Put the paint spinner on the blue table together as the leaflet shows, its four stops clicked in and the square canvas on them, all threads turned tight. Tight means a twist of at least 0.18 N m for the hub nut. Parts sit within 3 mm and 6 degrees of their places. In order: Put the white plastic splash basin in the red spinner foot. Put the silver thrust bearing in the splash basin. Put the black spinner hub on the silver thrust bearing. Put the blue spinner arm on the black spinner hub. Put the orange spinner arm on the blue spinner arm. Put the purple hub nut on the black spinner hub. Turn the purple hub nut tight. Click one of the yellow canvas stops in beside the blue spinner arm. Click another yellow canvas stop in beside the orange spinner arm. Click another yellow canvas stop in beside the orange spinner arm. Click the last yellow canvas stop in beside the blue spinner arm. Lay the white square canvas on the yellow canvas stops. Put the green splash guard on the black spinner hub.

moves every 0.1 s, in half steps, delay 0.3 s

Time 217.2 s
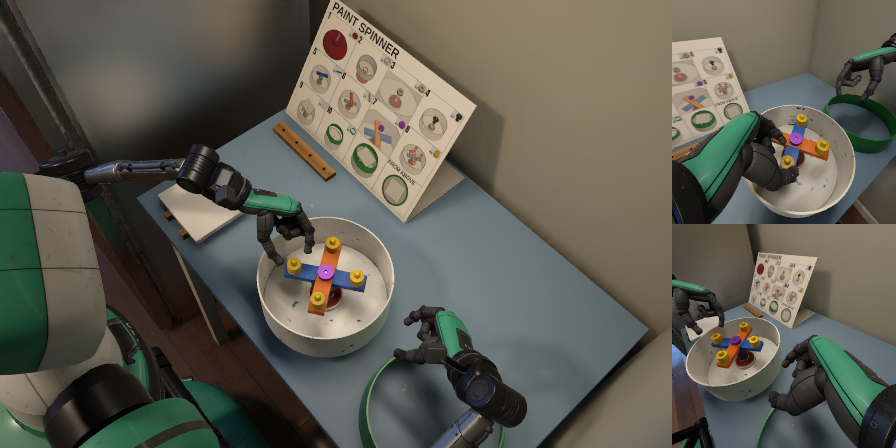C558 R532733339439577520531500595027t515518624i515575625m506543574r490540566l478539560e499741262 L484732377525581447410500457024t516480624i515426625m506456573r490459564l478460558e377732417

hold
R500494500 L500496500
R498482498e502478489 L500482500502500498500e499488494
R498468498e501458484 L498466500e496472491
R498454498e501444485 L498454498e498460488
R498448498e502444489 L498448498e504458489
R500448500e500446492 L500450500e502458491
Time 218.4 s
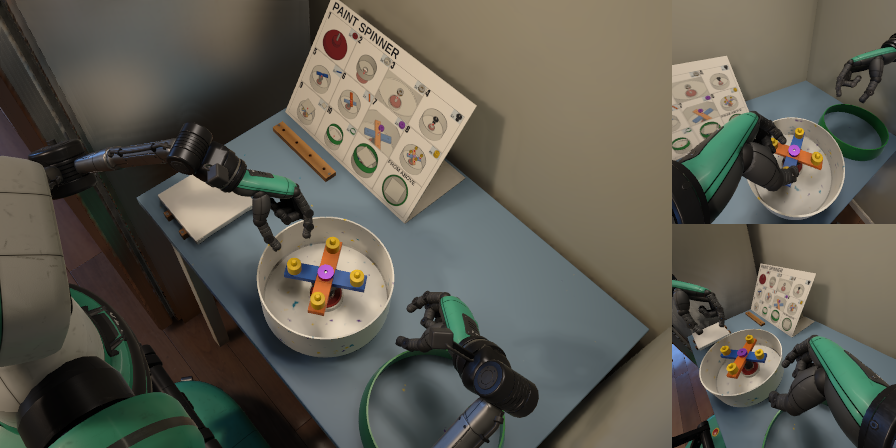C558 R532717339439577520531500595027t515518624i515575625m506543574r490540566l478539560e500722258 L484716377525581448409501458024t516480624i515426625m506456574r490459565l478461559e378718414

R500460500e499452494 L500460500e498460492
R500466502e496454493 L500466500e498464490
R500480502e494462491 L500480500e494470489
Le496486493
hold
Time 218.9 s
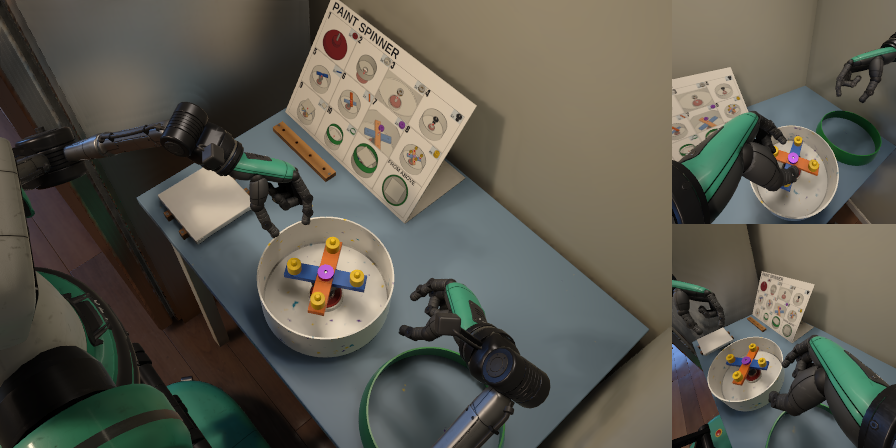C558 R532706339439577520531500595027t515518624i515575625m506543574r490540566l478539560e500709257 L484705377525581448409501458024t516480624i515426625m506456574r490459565l478461559e377707412

L500502502498500502500
hold
L500496500500500500500
B498501500
B492506501
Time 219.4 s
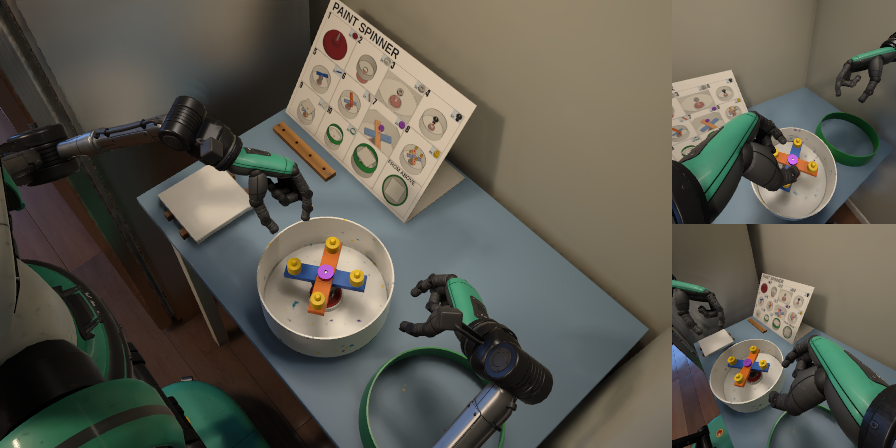C558 R532705339439577520531500595027t515518624i515575625m506543574r490540566l478539560e499706256 L484704377525581447409500458024t516480624i515426625m506456574r490459565l478461559e377706411

B483513501
B475519502
B472522502
B475520502
B483513502
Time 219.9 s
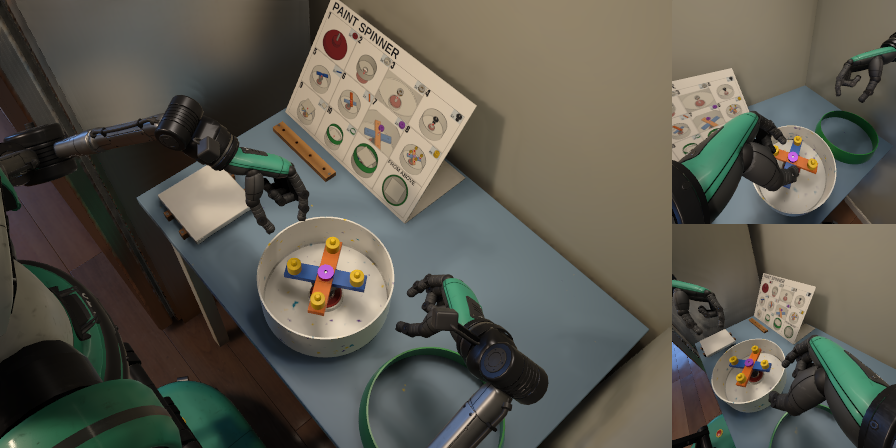C558 R527706339438576520531500595027t515518624i515575625m506543574r490540566l478539560e491706256 L479704377524581447409500457024t516480624i515426625m506456574r490459565l478461559e368706410

hold
hold
L516504501
hold
hold
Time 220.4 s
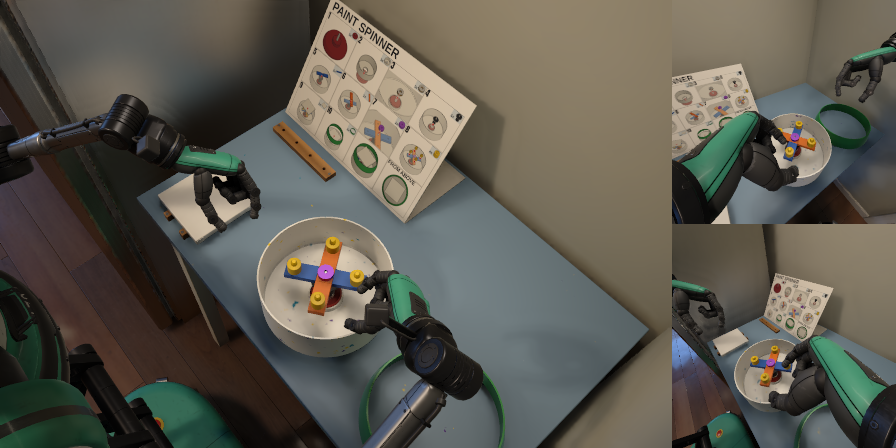C558 R512704339439577520531500595027t515518624i515575625m506543574r490540566l478539560e482706256 L464703377526581448410501457024t516480624i515426625m506456574r490459565l478461559e358706410

hold
R498498498
hold
hold
hold
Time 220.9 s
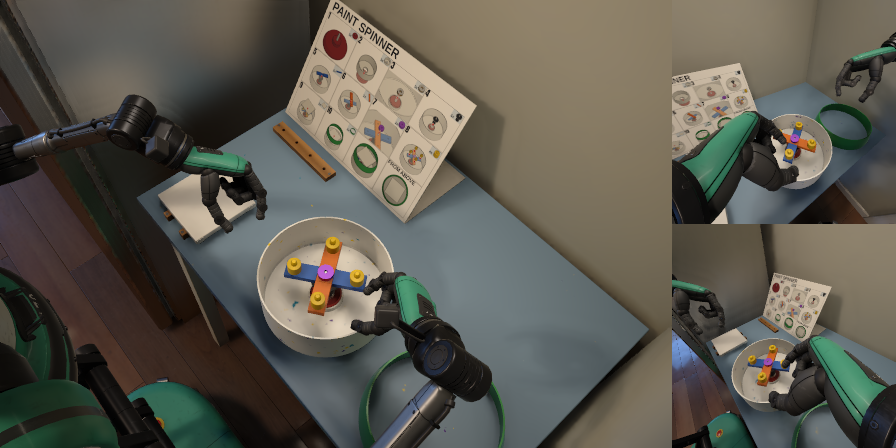C558 R513704339439577520531500595027t515518624i515575625m506543574r490540566l478539560e482706256 L465703377526581448410501457024t516480624i515426625m506456574r490459565l478461559e358706410

R473498526500506498500t499496500i500504500 L469484510505496503500t499505500i500496500
R447496552497512496500t499491500i500510500 L437468521509492506500t499510500i500490500
R431498570497514495500t499486500i500514500 L418458529514492507500t500515500i500485500
R426498577497516495500t500483500i500517500 L412456537514492509500t500517500i500483500
R425498581497518495500t501483500i501517499 L414460548515490511500t500518500i500487501
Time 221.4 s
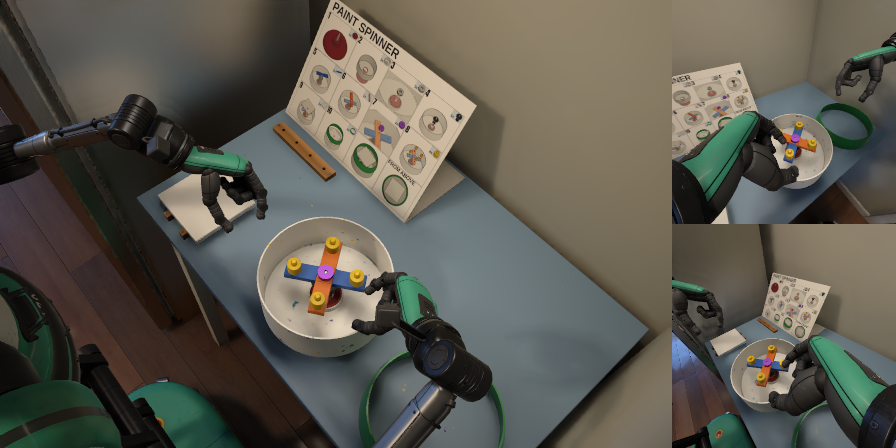C558 R511705343440577521533500594030t515516624i515578625m506543574r490540566l478539560e481708257 L462702378525583450411500455027t515483624i515424625m506456574r490459565l478461559e354703412

R425498581497518495500t501484498i501515498 L418466558513490512500t500517498i500487499
R425498581496518493500 L424474569512492510500t500511498i500489498
R425498581496518493500i500504499 L430480578510494508500
R423500581499518494500e484516561 L435482583509496506500t500502500
R424508579499518494500 L438486586509496506500e433468481
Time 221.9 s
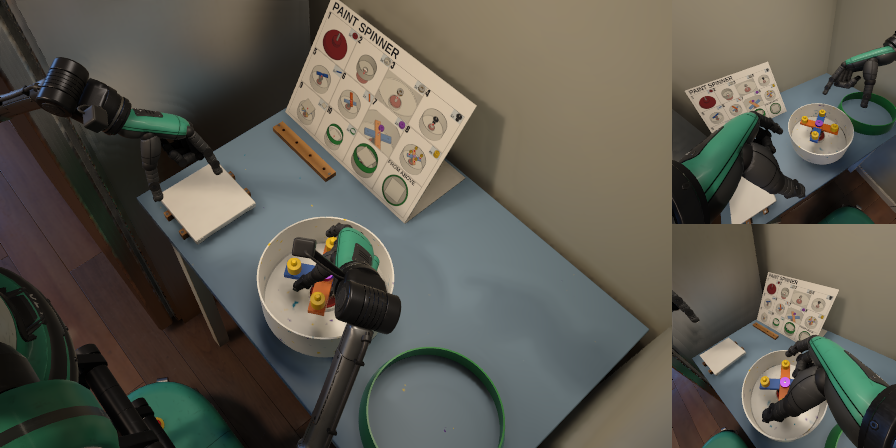C558 R491705364448581526548502588068t515491624i515604624m506543574r490540566l478539560e479712265 L440692392522590464415499447065t515509624i515400625m506456574r490459565l478461559e335691416

R428522576497518495500 L441492588508494507500e452492477
R431538573497516495500 L443500587508494507500e468516474
R440558566497514495500 L448520584509494506500
R448574556499514494500 L457544580510494508500
R454588546499512496500 L473570567508494507500
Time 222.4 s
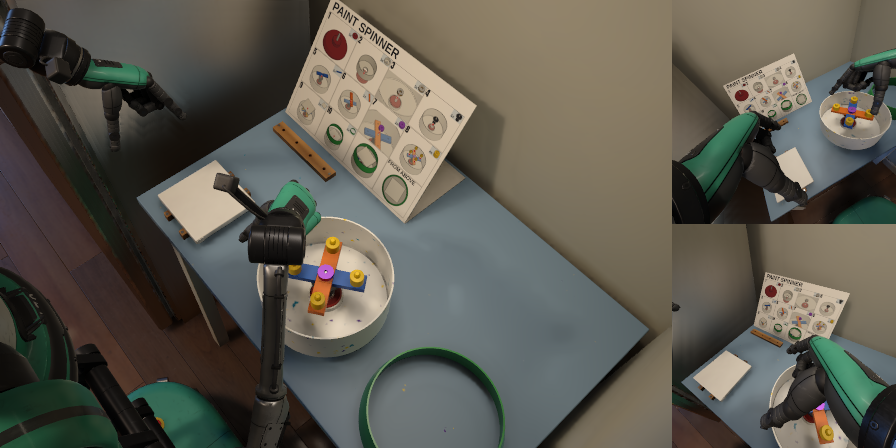C558 R472708386457585532561501579072t515488623i515606624m506543574r490540566l478539560e473716282 L423688415519594472418500442072t515512623i515394624m506456574r490459565l478461559e319686411

R461594541499510496500 L486588552507496505500
R465598538498508498500e475514505 L496600540507496505500
R467600536498508498500e485506507 L503604532
R468600535499510496500e476510513 L506606529505496503500
R468598535499510496500 L508606527505496503500
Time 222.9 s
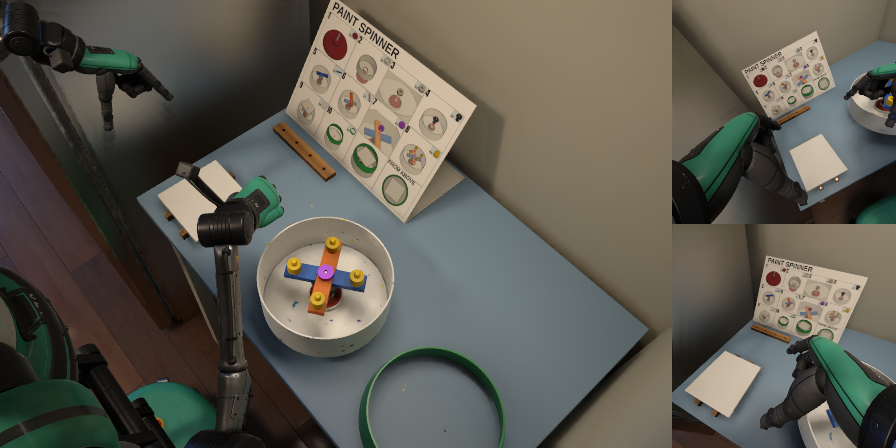C558 R459730400464587534569500572072t515488623i515606624m506543574r490540566l478539560e463721287 L414705433516597480421500439072t515512623i515394624m506456574r490459565l478461559e315696402

R472586530500508498500 L506604527505496503500
R477572525498506498500 L506604529504496501500
R485550515 L506604527504498501500
R491532508500502498500 L507602525505498503500
L507588523506498501500
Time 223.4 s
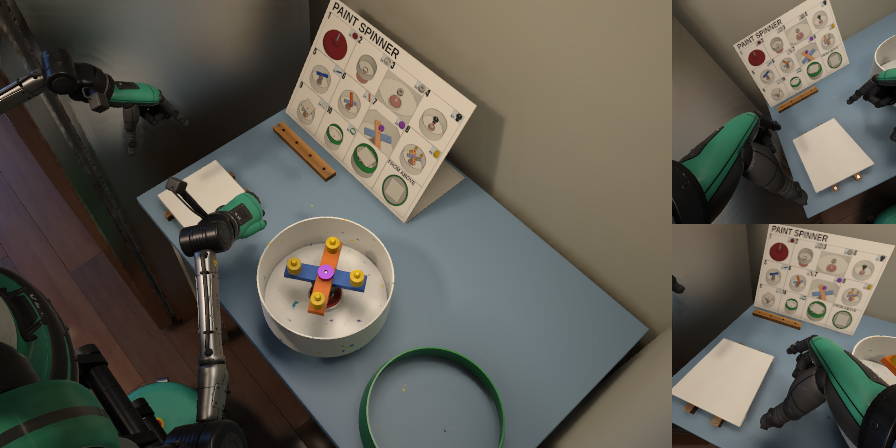C558 R450754409469588536574499567072t515488623i515606624m506543574r490540566l478539560e455724292 L415733442513598483423499437072t515512623i515394624m506456574r490459565l478461559e316702397

R500506500500502500500 L506572519504498501500
L504550511
L504530507502498500500
L502514502
hold
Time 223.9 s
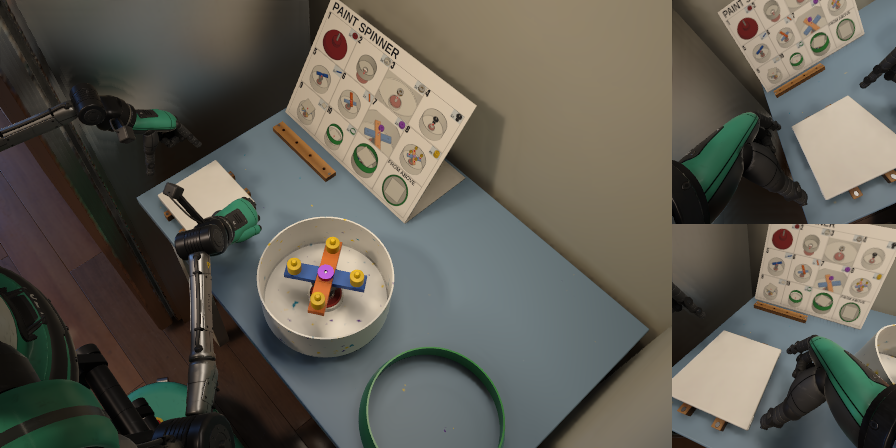C558 R448760411470589536576499565072t515488623i515606624m506543574r490540566l478539560e453724293 L416757448511598486424500436072t515512623i515394624m506456574r490459565l478461559e321708395

hold
hold
hold
hold
hold
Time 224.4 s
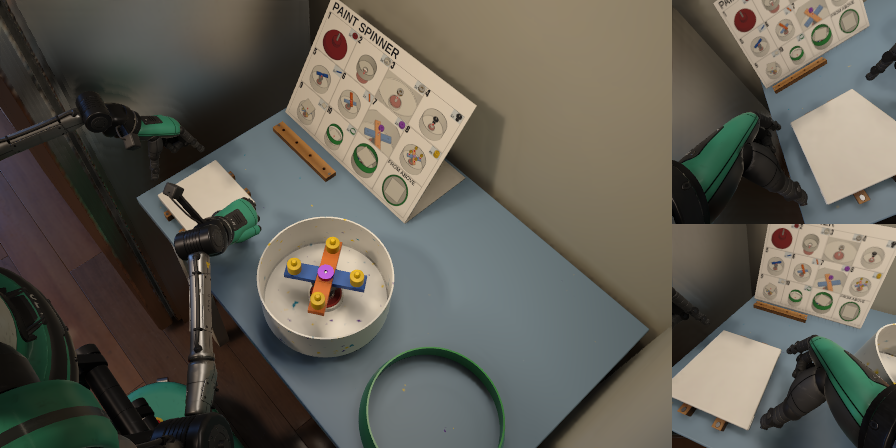C558 R448760411470589536576499565072t515488623i515606624m506543574r490540566l478539560e453724293 L417759449512598487424501435072t515512623i515394624m506456574r490459565l478461559e321709395

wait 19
Ll502504499
hold
Ll502503500
Ll501502502
hold
hold
hold
hold
hold
Rl502498499
hold
Rl502498499
Rl501498500
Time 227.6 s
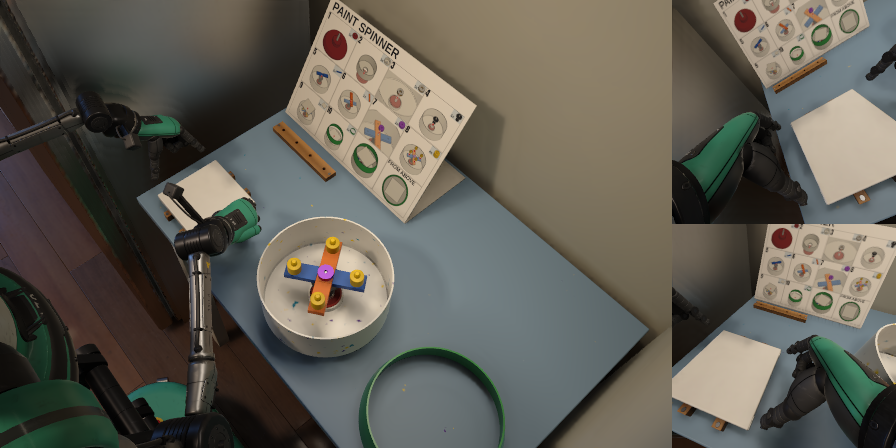C558 R448760411470589536576499565072t515488623i515606624m506543574r490540566l479538560e453724293 L417759449512598487424501435072t515512623i515394624m506456574r490459566l480466561e321709395

Rl501498501
hold
Rl501499501
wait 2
R500512502 L502512500
R501524506 L504524497
R501532506 L504528497
R499530504 L504530497
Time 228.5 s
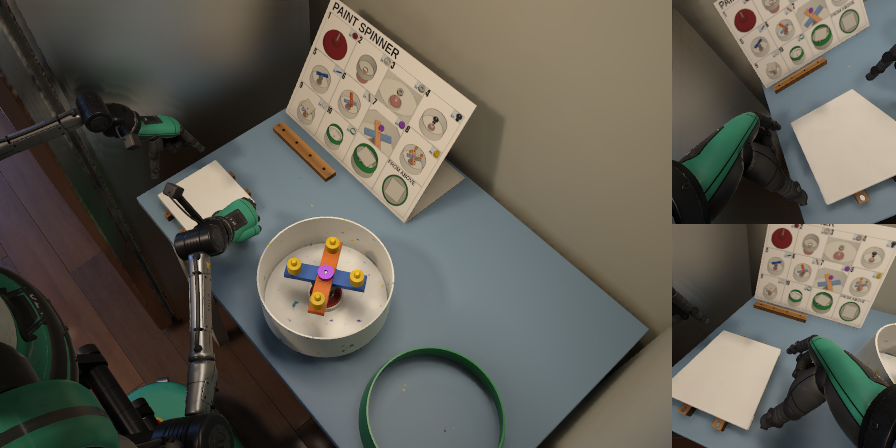C558 R448761412470589536576499565072t515488623i515606624m506543574r490540566l481534560e453724293 L417760449512598487424501435072t515512623i515394624m506456574r490459566l480466561e321709395

R496526503 L505526495
R495518505 L505518493502500502500
R493510508 L506510491
R491502508 L506504491
R491500508 L507500492
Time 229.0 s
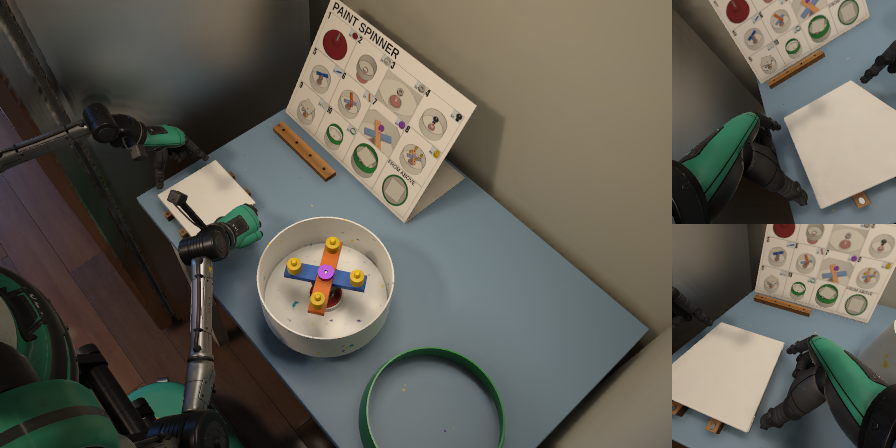C558 R448768413470589536576499565072t515488623i515606624m506543574r490540566l481534560e451725294 L418767448511599488424501435072t515512623i515394624m506456574r490459566l480466561e323712393

R493500508 L507500492
R495500507 L507498492
R495498505
R495496505 L503498495
R496494503t502501501 L503496495
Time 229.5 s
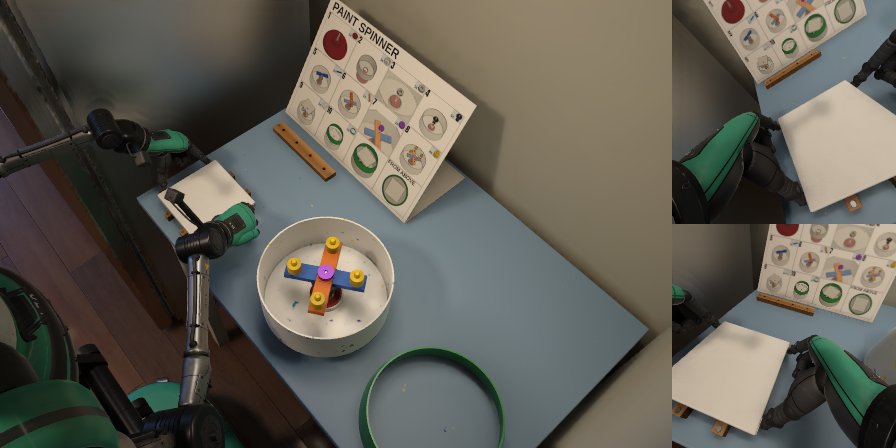C558 R446769415470589535576499565072t514487622i515606624m506543574r490540566l481534560e449724296 L420768446511599488424501435072t513512623i514394623m506456574r490459566l480466561e324713392

R496486503 L502488498
R496476503e508496500 L502478498
R496468503e511496502 L501470496
R496464501e508496500 L501466496
R496466501 L501468496
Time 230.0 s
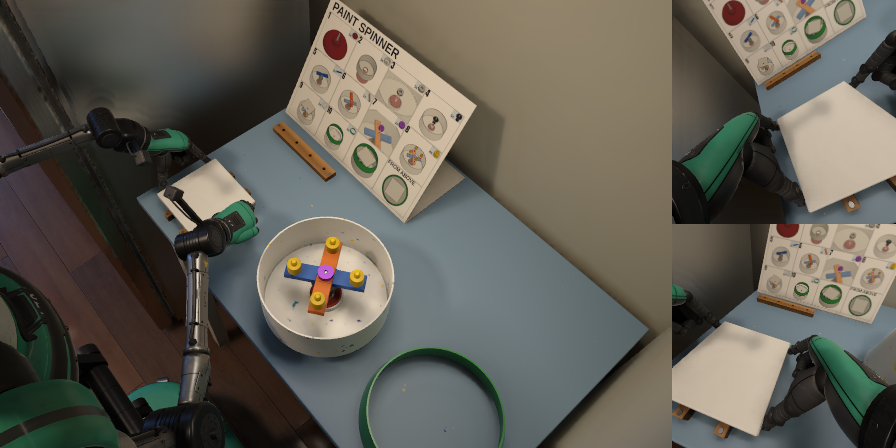C558 R446766415470589535576499565072t512488623i514606623m506543574r490540566l481534560e450724296 L420765446511599488424501435072t512512623i513394623m506456574r490459566l480466561e323712393

R496472503 L504474497
R496484503 L504486497
hold
hold
hold
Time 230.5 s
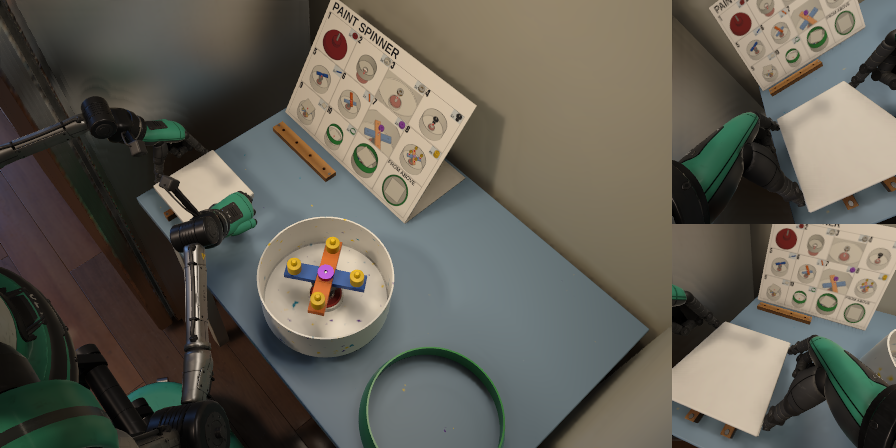C558 R446759415470589535576499565072t512488623i514606623m506543574r490540566l481534560e451723297 L420759446511599488424501435072t512512623i513394623m506456574r490459566l480466561e322710394

R517478484 L522480479
R537458464502502502500 L545460460498502498500
R551446451 L561446449500504500500
R555442448500502500500 L566442443500506500500
R556440445500504500500 L568440443
R556440445e542490457 L568442443498504500500
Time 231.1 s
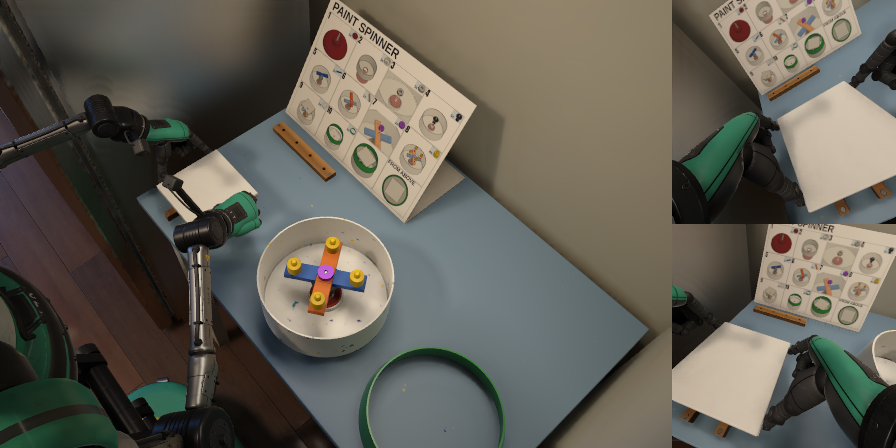C558 R451754410471588536577499564072t512488623i514606623m506543574r490540566l481534560e456724290 L425753441511599488424501435072t512512623i513394623m506456574r490459566l480466561e326712395

R558444445500502500500e544486456 L568444443498504500500
R560448445500502500500e538486455 L569448441498506498500
R563454440500504502500e533484452 L575454437
R567462437500504502500 L578464435500506500500
R568474435500504500500 L578474433500506500500
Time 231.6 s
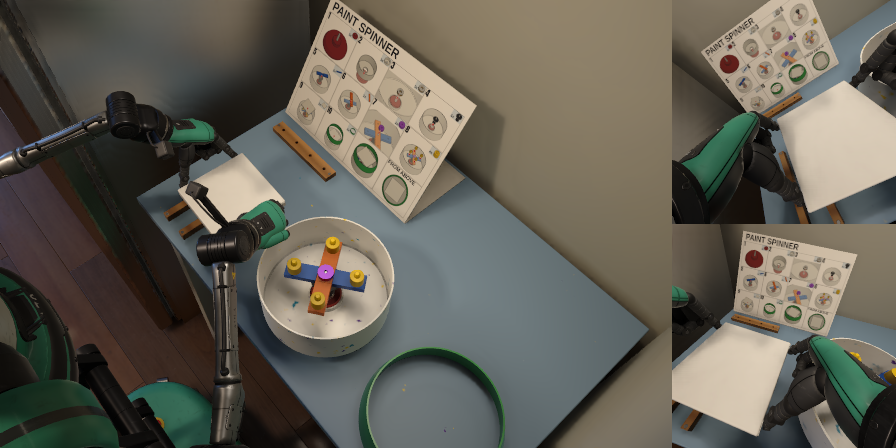C558 R468739395472589537579499562072t512488623i513606623m506543574r490540566l481534560e466721278 L443738427511599487422500438072t511512623i513394623m506456574r490459566l480466561e341715399

R570484434 L580482430
R570490434500504500500 L581490430498506500500
R570496432 L581496430
R570498432500504500500 L581500430500506498500
R570498434500504500500 L580500430500506498500
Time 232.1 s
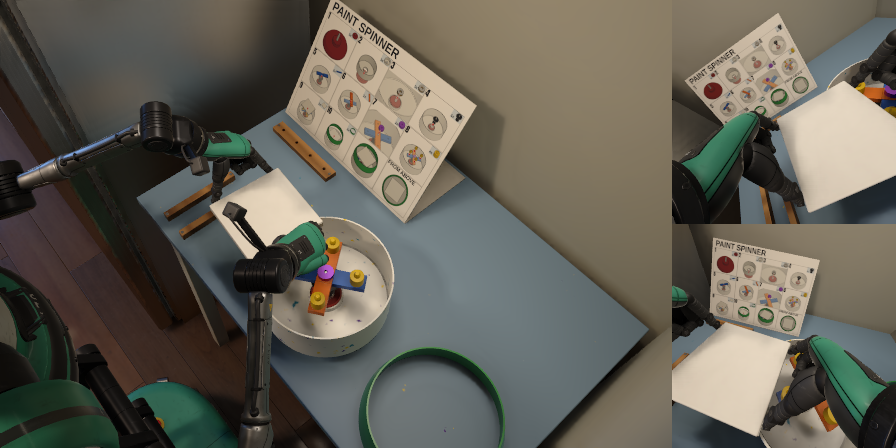C558 R487732378473589538581499559072t512488623i513606623m506543574r490540566l481534560e473717262 L463731410510599487419500441072t511512623i513394623m506456574r490459566l480466561e362717397

R562498442500504500500 L571498438
R551498451 L560498447500504498500
R536498466 L543498460e539490492
R520498479500502500500e508484480 L527498474e523488503
R509498492e506490491 L514498487
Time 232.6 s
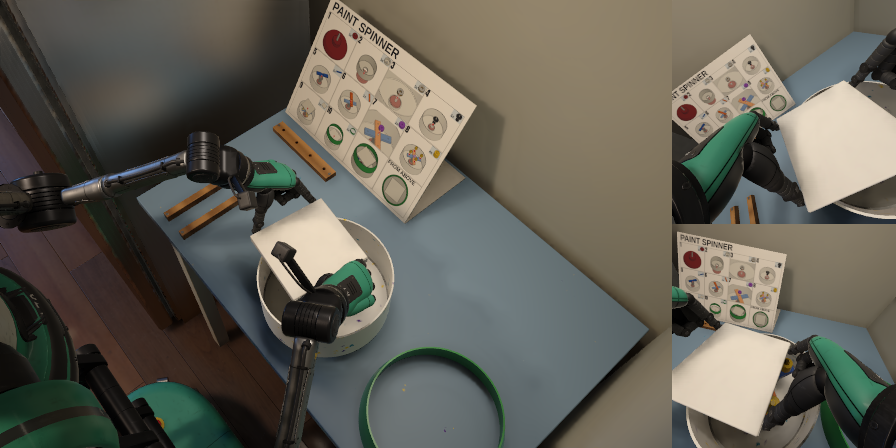C558 R505732361475589539583500555072t512488623i513606623m506543574r490540566l481534560e475710247 L483731394509599486417500444072t511512623i513394623m506456574r490459566l480466561e380717391

hold
L501498496498502500500
hold
hold
hold
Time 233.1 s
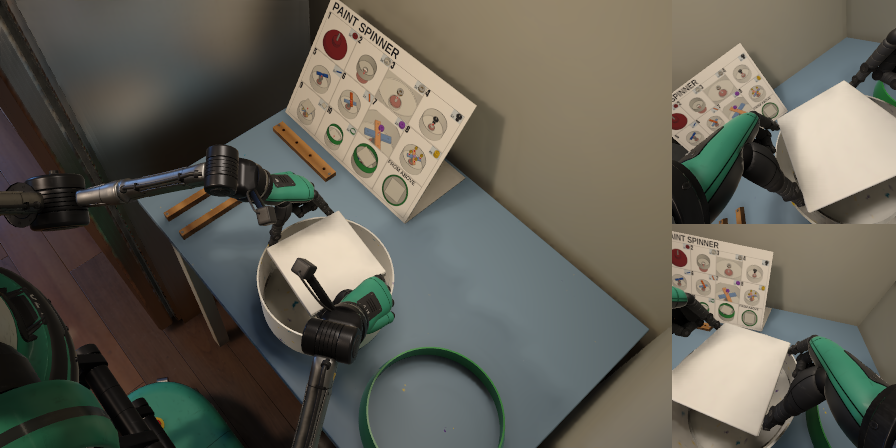C558 R510732356475589539584500554072t512488623i514606623m506543574r490540566l481534560e476708244 L488731390510599486416500445072t511512623i513394623m506456574r490459566l480466561e383715392

hold
R496508503502498502500 L501508496500500500500
R496518503 L501516496
R496518503 L501516494
R495510503500500502500 L501510496
R495508503 L501508496
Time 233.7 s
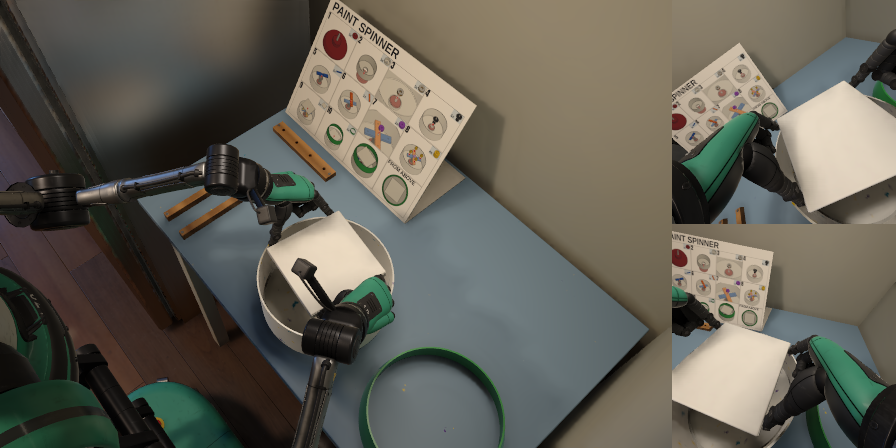C558 R510733356475588539584500555072t512488623i514606623m506543574r490540566l481534560e476708244 L488732390509599486416500445072t512512623i513394623m506456574r490459566l480466561e383715391

R496508503 L501508496
R496510503 L501510496
R496510503 L501510496
R496508503 L501508496
R496504503 L501504496
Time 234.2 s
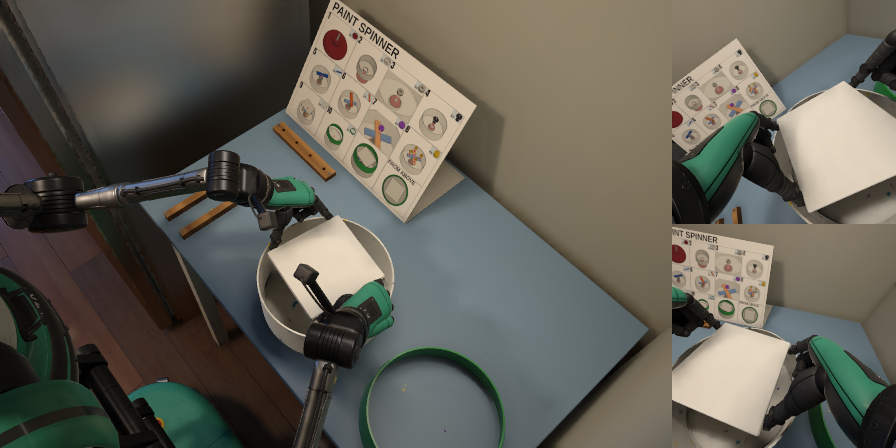C558 R510736356474588539584501554072t512488623i514606623m506543574r490540566l481534560e475709244 L488735390509599486416500445072t511512623i513394623m506456574r490459566l480466561e382716391

R496502503 L501502496
hold
hold
R499500496 L498500500
R502500491 L493500506
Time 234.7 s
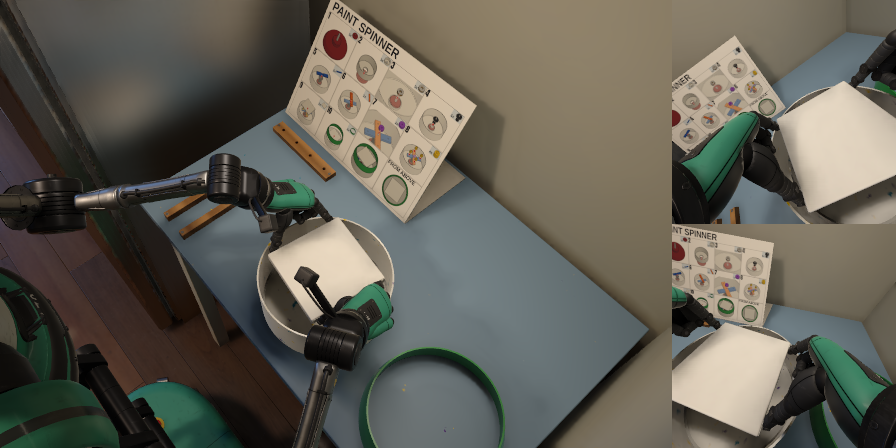C558 R510738356474588539584501554072t512488623i514606623m506543574r490540566l481534560e475709244 L488737390509599486416500445072t512512623i513394623m506456574r490459566l480466561e382716391

R506498489 L492498510
R507492486 L491494514500500502500
R506478489 L492480512
R505464493 L495464507
R507452492 L491450508
R508446488 L484444511498502498500
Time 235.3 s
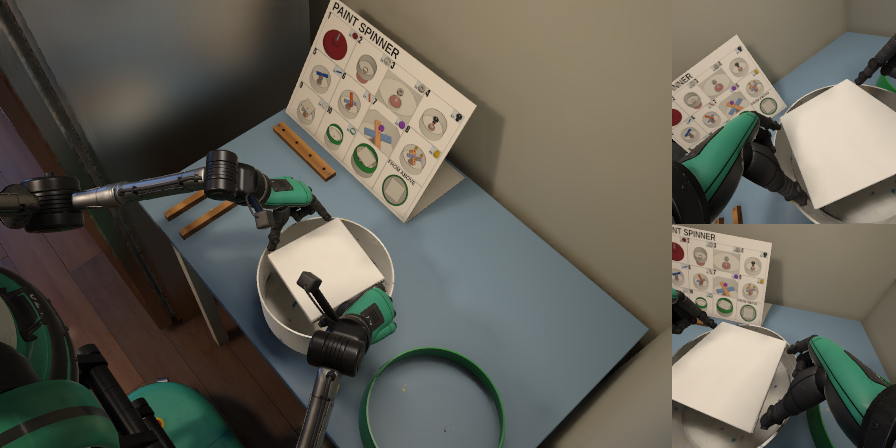C558 R511737354474588539584501555072t515488623i515606624m506543574r490540566l481534560e475708241 L486736392508599486416499445072t515512623i515394624m506456574r490459566l480466561e381716392

R506456491 L463462510489510494500
R503472493 L444488506480516492500
L431508502476520491500
R500494500 L431516500473520489500
L432518498473520489500
